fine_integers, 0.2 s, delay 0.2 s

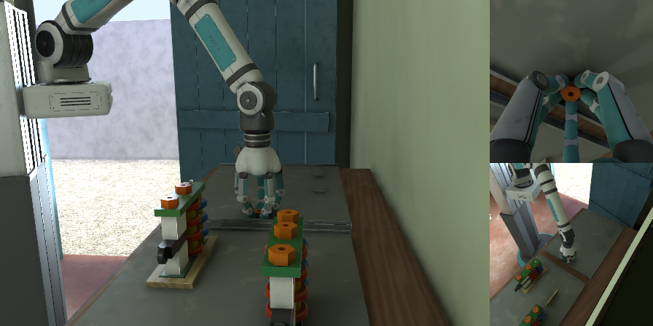R 482 -387 28, 0 0 -100, 75 -67 0, 25, tips 0 -20 148, 19 -6 148, 12 17 148, -13 17 148, -20 -6 148. Base. Camera 213 -1340 358, 24 95 -22, 97 -25 -3
48182,-38693,2829,-28654,-12842,-24,2540,0,-2007,14775,1935,-623,14779,1226,1708,14781,-1253,1685,14789,-1969,-628,14766,0,0,0

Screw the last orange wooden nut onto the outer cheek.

47447,-39234,6331,-27914,-14344,-9,870,0,-1187,14234,628,-210,14007,409,506,14014,-443,579,14016,-660,-230,13989,-6,19,0
